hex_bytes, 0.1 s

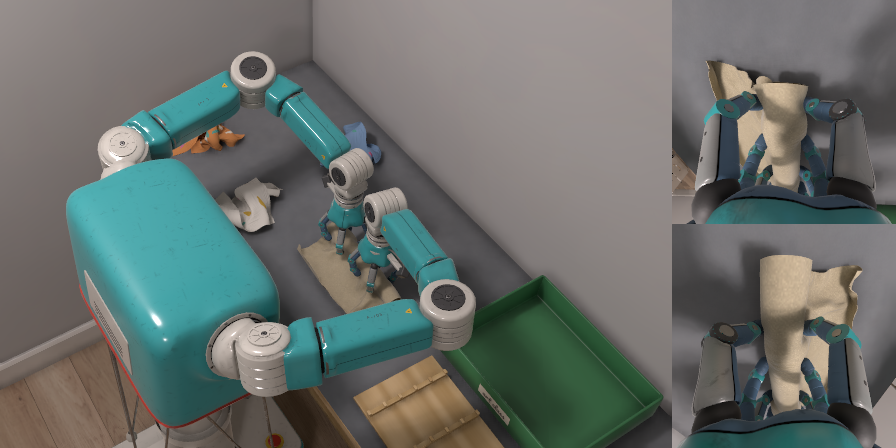R 108 1437 1091, -5 100 -2, -97 -5 25, 55, tips 0 -34 123, 32 0 124, 0 35 124, -32 0 123. L 46 1436 1189, -4 100 -4, 26 5 97, 50, tips 0 32 123, 35 0 124, 0 -31 123, -34 0 123. Base. Camera 1484, 1 76 65, 100 -2 0

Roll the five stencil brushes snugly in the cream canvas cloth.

7D07D77BC8097FB7F2ADA8008008008008008008008008008008008007D982E7C17F07F97FCB83800800800800800800800800800800800800800800800
